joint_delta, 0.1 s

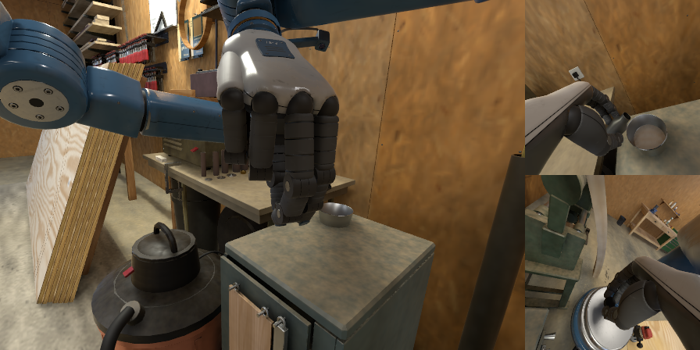R joints 75 46 -101 132 101 -95 -113, 342 -208 233, -1 0 -100, -94 -35 0, 16, tips 22 44 177, 34 81 178, 8 81 177, -14 61 79, -31 59 72. L joints 49 -9 -65 47 19 -28 40, 852 -318 95, 17 -32 -93, -85 43 -30, 31, tips 21 -41 177, 34 -94 179, 8 -92 177, -15 -61 80, -31 -59 72. Torso joints 399. Camera 53 -195 345, 96 5 -26, 6 -100 3

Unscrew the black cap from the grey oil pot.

R500501500500500500500485t502523493i497487495m500490496r499501499l501500500 L500500500500500500500485t504466489i497518495m500513495r500500500l501500500
